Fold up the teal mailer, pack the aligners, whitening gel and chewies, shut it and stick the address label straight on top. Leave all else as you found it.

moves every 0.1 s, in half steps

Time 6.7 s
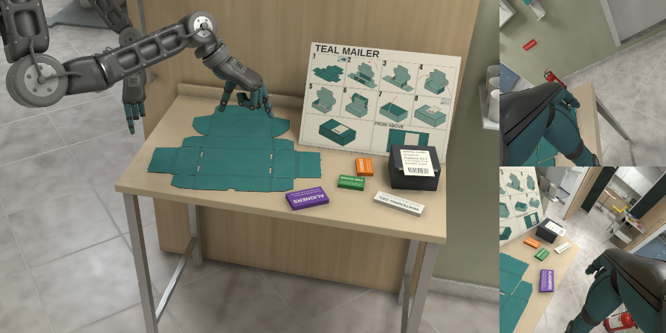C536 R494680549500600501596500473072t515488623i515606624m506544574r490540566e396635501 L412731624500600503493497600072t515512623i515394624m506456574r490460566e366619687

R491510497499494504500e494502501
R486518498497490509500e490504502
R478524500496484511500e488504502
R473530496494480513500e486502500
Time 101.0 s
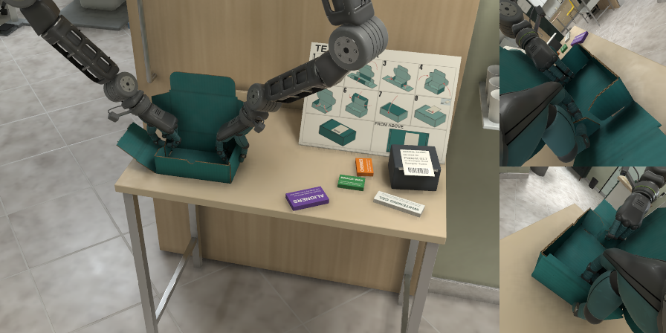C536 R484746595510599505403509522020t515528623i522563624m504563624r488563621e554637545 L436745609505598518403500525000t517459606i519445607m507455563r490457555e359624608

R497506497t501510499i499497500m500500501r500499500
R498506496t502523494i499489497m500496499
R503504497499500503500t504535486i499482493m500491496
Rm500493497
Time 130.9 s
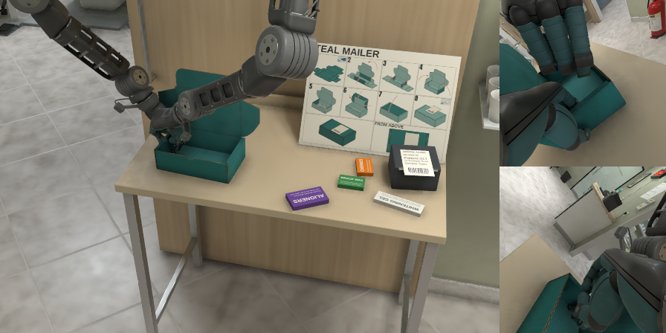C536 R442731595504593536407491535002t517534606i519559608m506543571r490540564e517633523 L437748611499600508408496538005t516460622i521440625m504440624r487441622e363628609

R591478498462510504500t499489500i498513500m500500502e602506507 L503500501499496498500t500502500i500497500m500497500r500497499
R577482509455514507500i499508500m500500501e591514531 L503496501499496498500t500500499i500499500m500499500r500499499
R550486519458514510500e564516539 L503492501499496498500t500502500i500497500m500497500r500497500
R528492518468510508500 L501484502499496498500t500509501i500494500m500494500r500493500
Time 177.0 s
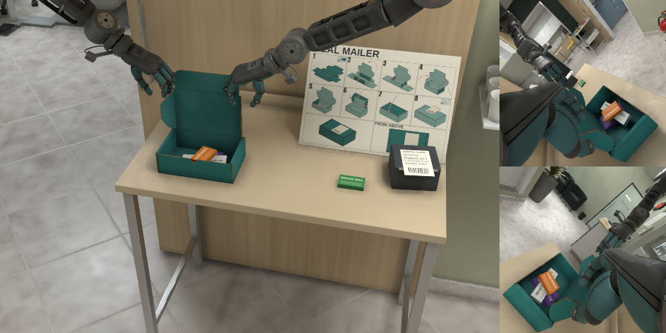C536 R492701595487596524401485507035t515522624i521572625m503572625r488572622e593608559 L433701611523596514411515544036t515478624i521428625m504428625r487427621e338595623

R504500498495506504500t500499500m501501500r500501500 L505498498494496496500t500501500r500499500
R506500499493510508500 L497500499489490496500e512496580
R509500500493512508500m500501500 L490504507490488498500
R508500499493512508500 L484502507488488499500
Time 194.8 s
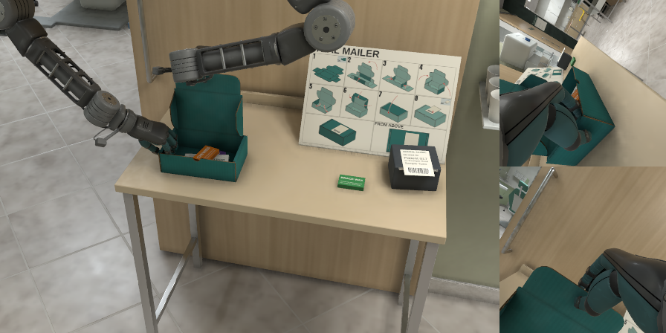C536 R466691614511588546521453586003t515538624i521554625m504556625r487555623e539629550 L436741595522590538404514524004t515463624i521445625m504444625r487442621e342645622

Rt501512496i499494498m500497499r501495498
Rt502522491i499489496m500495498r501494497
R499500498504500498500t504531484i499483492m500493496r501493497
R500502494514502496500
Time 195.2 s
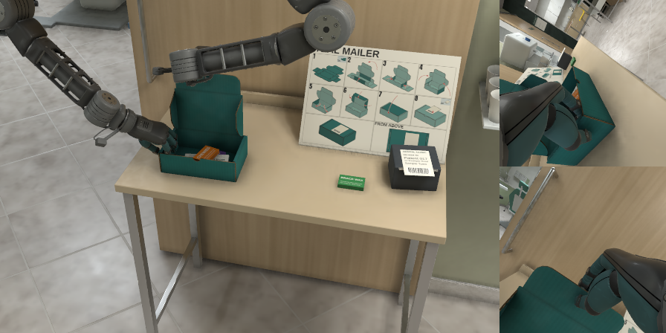C536 R466692614511588546521452585000t515540623i519553624m504554624r487554622e539629550 L436741595522590538404514524004t515463624i524446625m505444625r487442621e342645622

R497502488524502494500t504530485i500482492m501492497r501492497
R495504483534500492500i503482492
R493506477541500489500e469524504
R493508477541500489500m500492496r502491496
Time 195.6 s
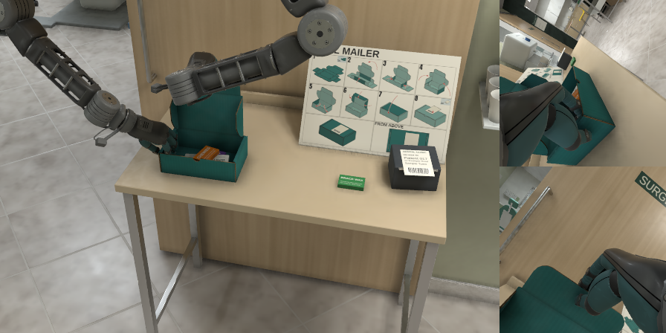C536 R466692611516575564517434573000t515540623i520553625m505554625r486554623e535632549 L436741595522590538404514524004t515463624i524446625m505444625r487442621e342645622

R493508479537500491500
R493508479532500493500
R493508479526502495500
R494510481520502496500
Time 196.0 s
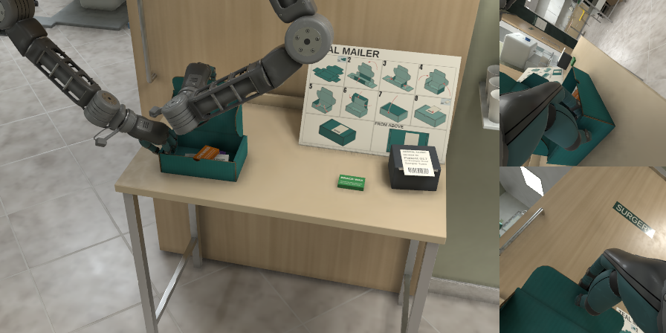C536 R464693607519557580513418555000t515540623i520553625m504554625r487555623e528637549 L436741595522590538404514524004t515463624i524446625m505444625r487442621e342645622

R495512478514502496500
R495516478512500497500e474508485
R495518478510500498500e473506481 Li496520490m500511494r501504499
R495524478508502499500e469508483
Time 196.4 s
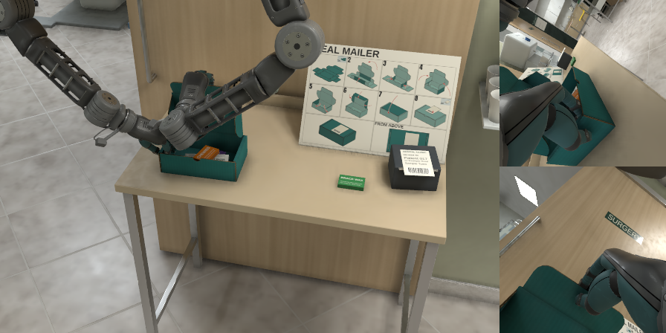C536 R463695602520549585511413547000t515541623i520553625m504554625r487555623e523638547 L436741595522590538404514524004t515463624i523445625m504444625r488442621e342645622

R495528483506502498500e469510487
R496532486506502498500e468510490
R498532490508500499500e465510493
R499532492510500498500e462512497
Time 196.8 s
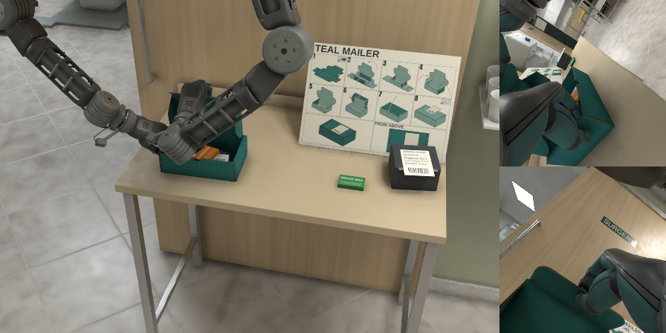C536 R462699599522543588510410542000t515541623i520553625m504554624r487553622e516640544 L436741595522590538404514524004t515463624i520445625m504444625r488442621e342645622

R498532494510500498500e461514499
R500534500510500498500e458516504 Li499519491
R501532502512500497500e454516509
R500530506514502496500r501495498e451516512
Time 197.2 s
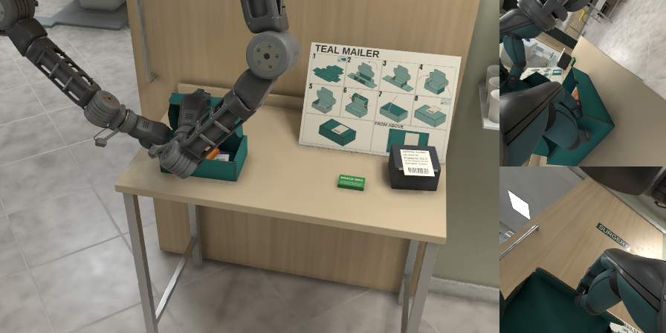C536 R462704598522533592508406533000t515540624i520552624m504554624r487552622e508643545 L436741595522590538404514524004t515463624i523446625m504444625r488442621e342645622

R502530510512502497500e452516514
R504530514510500498500e454516515 Li496520490
R503530518508500499500t504531484e454512515
R505528522506500500500e452510509
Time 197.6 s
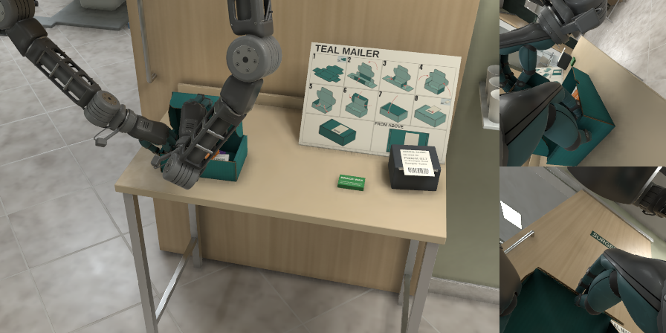C536 R462707599524521595505402521001t515539624i520554625m504556624r487554622e497646548 L436741595522590538404514524004t515464624i522446625m504444625r488442621e342645622

R504528520504500498500e451506503
R504524516500500500500e456502499
R503522512496500502500e466500497
R503518507494498502500e479498496
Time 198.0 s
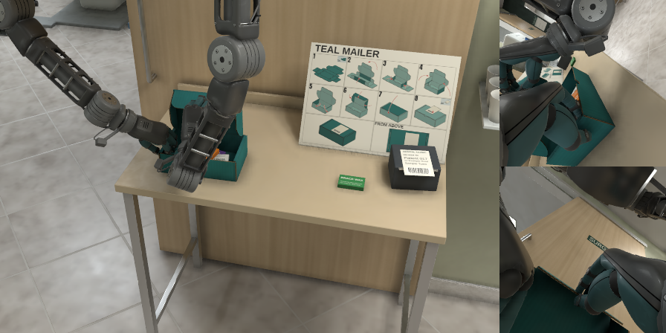C536 R463709602524514596503401514003t515539624i520556626m504558625r487555623e488647549 L436741595522590538404514524004t515463624i522446625m504444625r488442621e342645622

R502516504t503525489i500484494m501491497r501494497e492498492
R501512502491500504500t501509497i500494498m500496499r500498499
R500510500489500505500t500499500i499500500m500500499r500501500
R498502494484500504500t500497499i499502499m500502499r500503500
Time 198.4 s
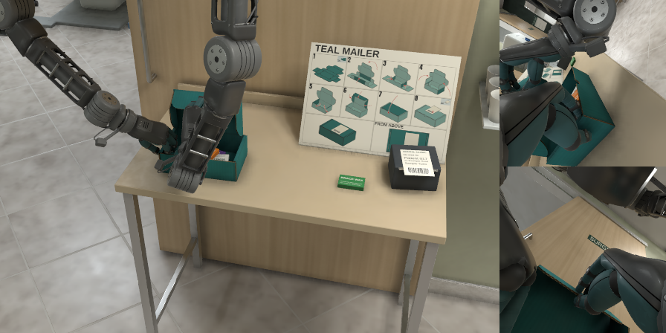C536 R463710602524516596504401515007t516538624i520558626m504560626r487557623e487646547 L436741595522590538404514524004t515463624i522446625m504444625r488442621e342645622

R498494490484500504500t500500499i500499499m500499499r501500500
R499488487483500505500t500499500i500500499m500501500r500501500
R497486488483500505500t500492500i500505499m500507500r500513500
R498482486482500503500t500491501i500506499m500509500r500511498
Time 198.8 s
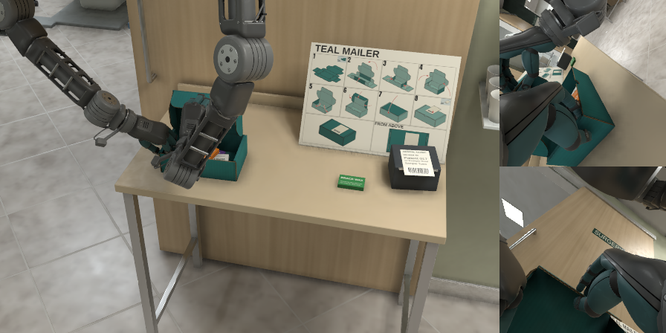C536 R462708599523527594507404526013t515535624i520563626m504563625r487562624e494642538 L436741595522590538404514524004t515463624i522446625m504444625r488442621e342645622

R498480490482500503500i501505499m500508500r501508498 Lt504476490i498515493m501508496
R500476494480500504500t500495500i501505499m500506500 Lt501491498i499505498m500503499r500501500
R500474496481500506500t500494500i501506499m500505500r500503500 Lt500501500i500499500m500499500r500499500
R500472494478500505500m500501500 Lt500503500i500497500m500497500r500497500
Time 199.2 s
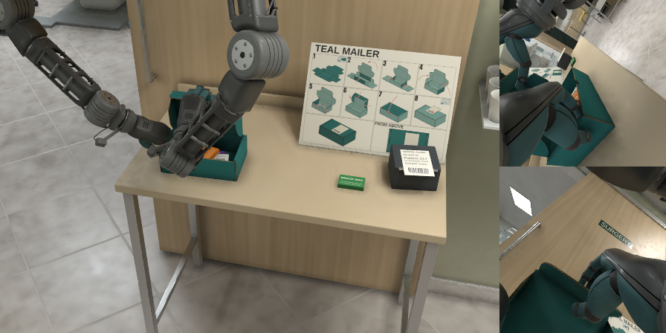C536 R462704597522540589510408539031t515526624i521571625m504572625r488570622e502636530 L436741595522590538404514524006t515465624i522444625m504443625r488442621e342645622

R499470492476500506500t500494500i500504500m500502500r500504500 Lt500500499i501500500m500500499r500499500
R497468488471500508500i500501501 L500498500t500501500i500499500m500498500r500498500
R495466483464500508500t500496500i500501501m500502500r500503500 L500494500t500506500i500493500m500493500r500493500
R495466478459500511500t500497500e545446462 L499484498t500508500i499491500m500492500r500494500
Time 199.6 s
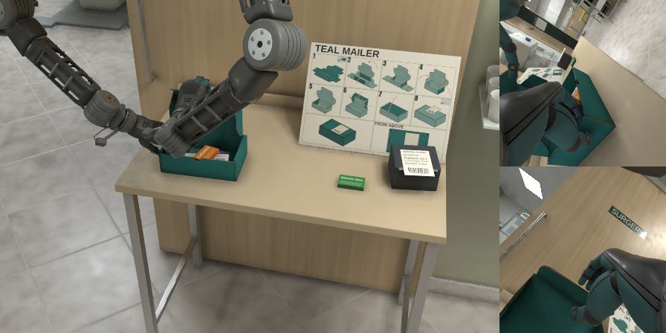C536 R461698595519560578514420558039t515520624i521575625m504574625r488574622e510626521 L436741595522590538404514524012t515468624i522441625m504440625r488438621e342645622

R494468476459500511500e543446467 L496472495t500505500i499494500m500495500
R496476480466500508500e529458477 L484460494t500501500
R495484487478500505500 L464454491t500498500
R498492494490500502500 L438456491e447470518
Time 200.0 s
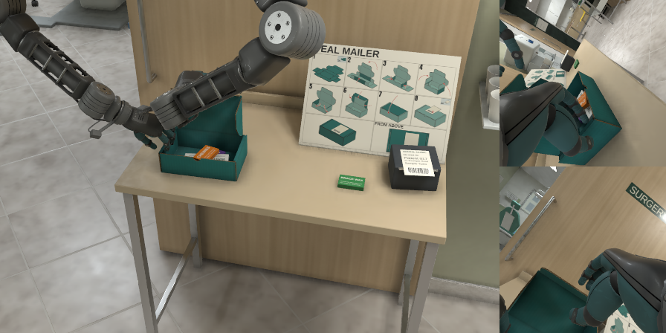C536 R460694590515578561518437576041t515519624i521575625m504575625r487575622e517617515 L432733594522590538404514524022t515472624i521435625m504435625r488434621e335642623

L420460490
L428472493
L448482494
L475492497
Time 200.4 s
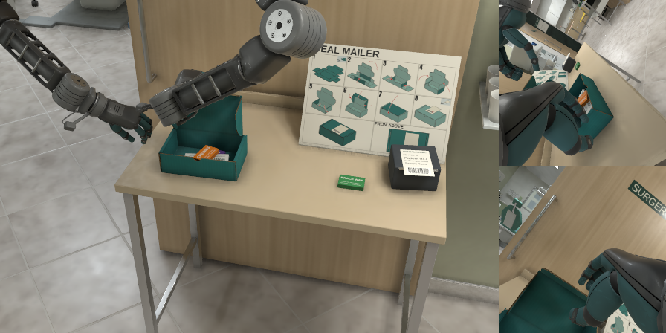C536 R460693589515579560518438576041t515519624i521575625m504575625r487575622e517617515 L418727592522590538404514524021t515471624i521435625m504435625r488434621e325635626

hold
hold
hold
L500500500
R499500503498500501500
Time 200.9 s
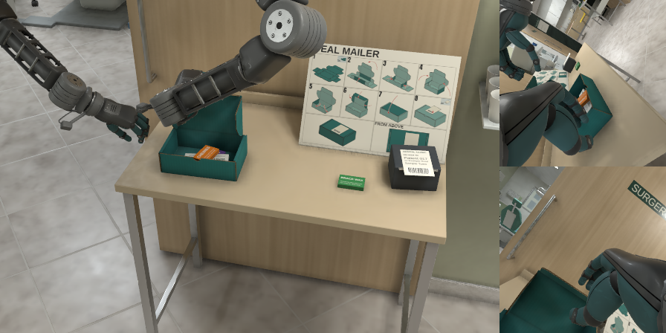C536 R460693589515579560518438576041t515519624i521575625m504575625r487575622e517617515 L417726592522590538404514524021t515471624i521435625m504435625r488434621e324634627

R504494516488500503500
R509488531474500506500
R514482548458500509500
R515478561448500511500
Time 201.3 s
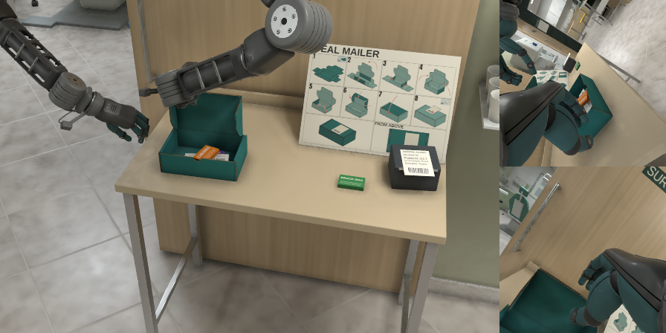C536 R462692595512588545521453586041t515519624i521575625m504575625r487575622e520613514 L417726592522590538404514524021t515471624i521435625m504435625r488434621e324634627

R516478565447500513500
R515484561447500513500
R512492556447500513500
R509506546447498513500t500503500i500498500m500499500r500499500
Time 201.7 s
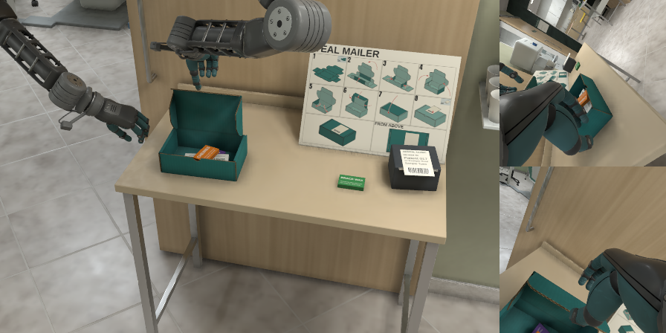C536 R464689606503600509524491597041t515519624i521575625m504575625r487575622e518615515 L417726592522590538404514524021t515471624i521435625m504435625r488434621e324634627

R506526530447498513500t500508499i500496499m500498499
R501538513455498512500t500501500i500499500m500499500
R497540493473498507500
R494534481t500495501i500503501m500502501r500502500
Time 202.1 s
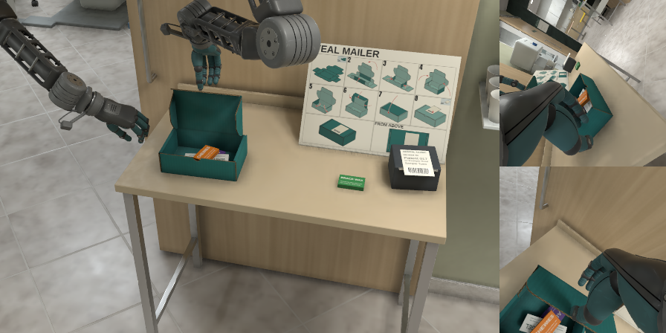C536 R465695609495598479522522595037t515522624i521573625m504574625r487574622e515626522 L417726592522590538404514524021t515471624i521435625m504435625r488434621e324634627

R494528474504500498500t500496500
R494526476510500498500t500495500i500503500m500503500r500503500
R494524476512500497500t500495500e496480480
R496522480512500497500t500495501i500503500m500503500r500502500e494482481
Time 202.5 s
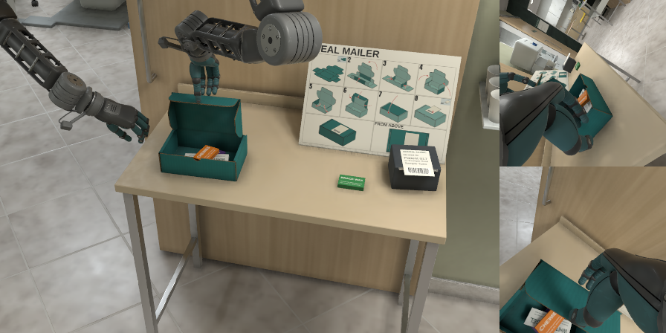C536 R464700605496599484522517596045t515517624i521576626m504576625r487577622e515623519 L417726592522590538404514524021t515471624i521435625m504435625r488434621e324634627

R497524482512500497500t500496500
R497524488510500498500t500498500m500501500
R499522492506500500500
R498518496504500500500t500503500i500498500m500499500r500499500
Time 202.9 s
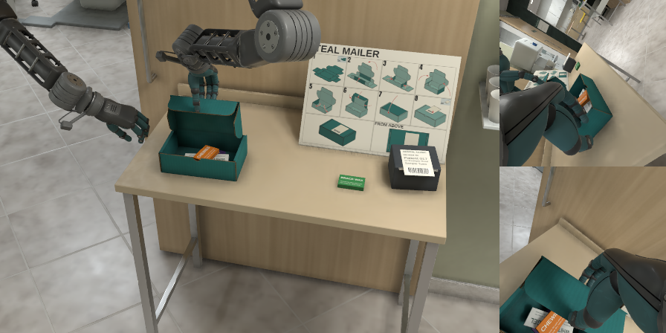C536 R463705602498599490522510597050t515513624i521578626m504578625r487578622e514621517 L417726592522590538404514524021t515471624i521435625m504435625r488434621e324634627

R501518502t500509499i500495499m500497499
R502516504t501515498i499491499m501496499r500494500
R501516508t502522496i499488498m501494499
R501514508497500499500t502523495i499488498m500494499
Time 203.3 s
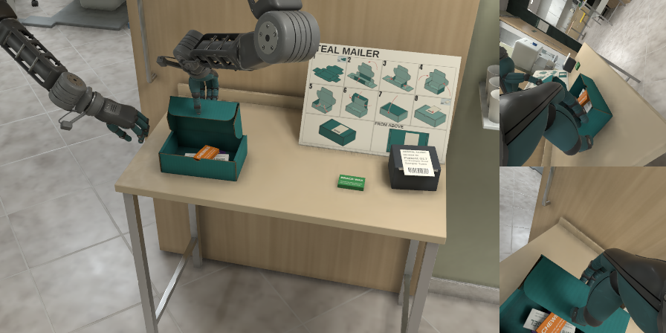C536 R463708603498600491522509597036t515523623i521573625m504574625r487573622e514622518 L417726592522590538404514524021t515471624i521435625m504435625r488434621e324634627

R503512507t501512498i500493499m500498500
R502512506t500505500i500494500m500497500r500495500
R502512504t499497501i500498500m500499500
R502510504i500499500m500499500
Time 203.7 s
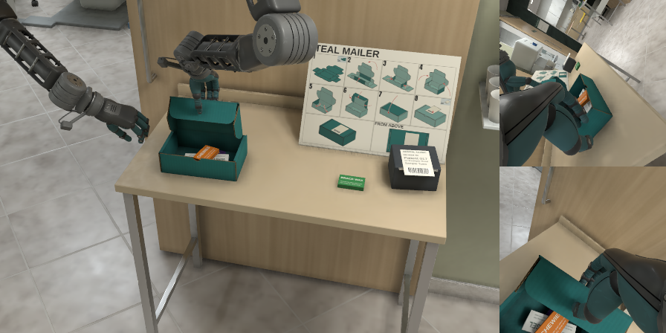C536 R463709604498600490522510597027t516527623i521568625m504570624r487569622e513623519 L417726592522590538404514524021t515471624i521435625m504435625r488434621e324634627

hold
Rt499499501i500501501m500501501
Rt499499501i500502501
Rt500499500
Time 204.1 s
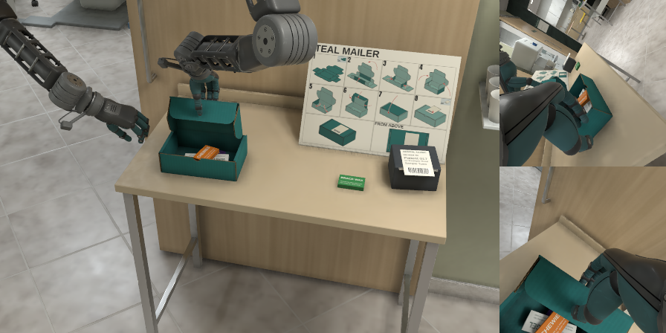C536 R463710604498599490522510597032t515523624i521570625m504571625r487568622e513624520 L417726592522590538404514524021t515471624i521435625m504435625r488434621e324634627

Rt500499500m500501500r500499500
Ri500501500
Rt500499500
hold
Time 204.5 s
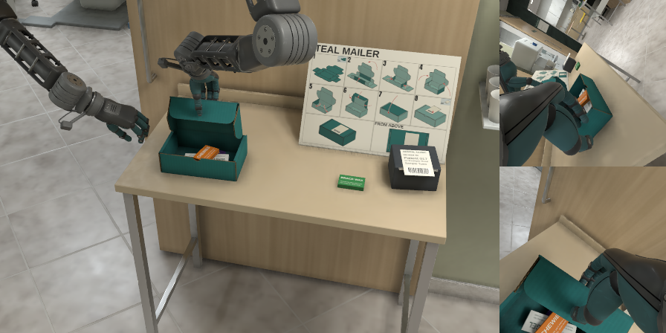C536 R464710605498599490522510597035t515521624i521571625m504572625r487567622e513624520 L417726592522590538404514524021t515471624i521435625m504435625r488434621e324634627

R500504500
R501506497502500499500
R499508492508500499500
R498512486514502496500i500501500r500502500
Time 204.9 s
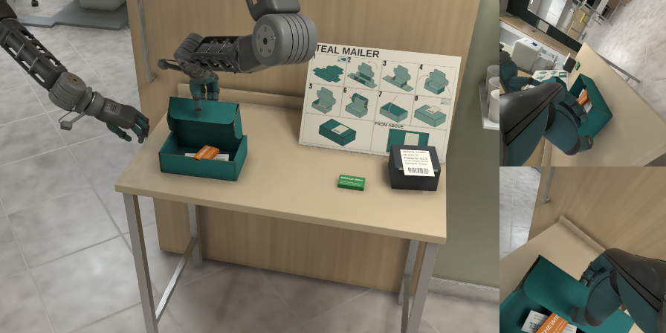C536 R463710604498600492522508597037t515520624i521571625m504572625r487567622e513623519 L417726592522590538404514524021t515471624i521435625m504435625r488434621e324634627

R496516480517500495500t501500500i500502500m500501500r500505500
R495518478520500496500r500505500
R494520476520500496500m500501500r500505500
R494524474520500496500i500501500m500501500
